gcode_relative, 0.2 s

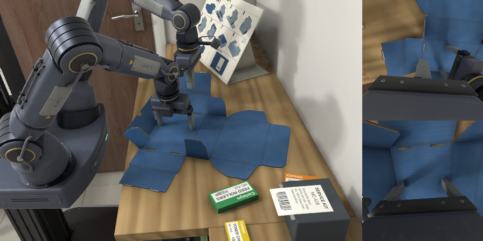R 433 30 866, 6 21 -98, 96 -27 0, 99. L 485 115 963, 0 0 -100, -26 -97 0, 0. Base. Camera 563 -882 1507, -10 82 -56, 99 6 -8

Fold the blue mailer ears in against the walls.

T1 G91 G1 X0.3 Y-0.1 Z-0.2 A0.0 B0.0 C0.0 S99.6
T2 G91 G1 X39.8 Y-11.1 Z-1.3 A0.0 B0.0 C0.0 S1.3
